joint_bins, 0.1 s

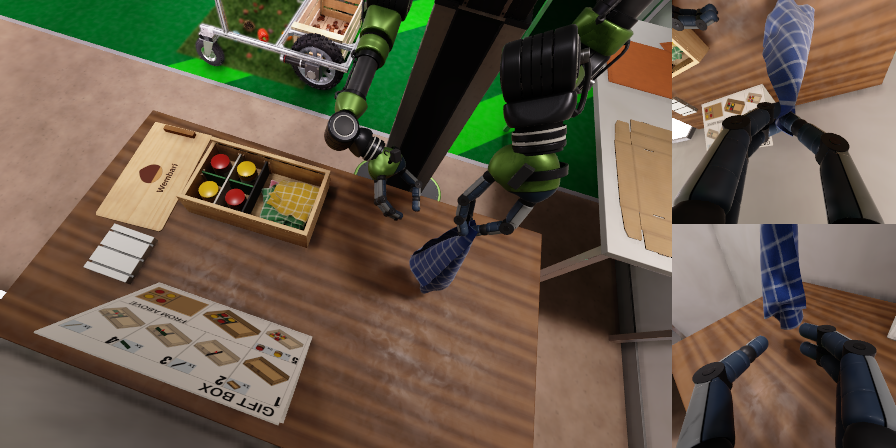R joints 0 -9 81 77 -84 -5, 469 -22 192, 66 68 -32, 72 -70 -1, 34, tips 0 -26 146, 12 25 147, -12 25 147. L joints -27 10 113 -44 -95 -93, 573 63 378, 44 -15 -89, 42 91 6, 0, tips 0 3 145, 12 -2 147, -12 -6 147. Torso joints 842. Base. Camera 845 -106 813, -41 -8 -91, -34 94 7

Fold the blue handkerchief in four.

130 131 124 126 123 125 69 128 128 128 128 128 128 128 128 128 130 130 127 132 128 120 0 128 128 128 128 128 128 128 128 128 128 128 128 128
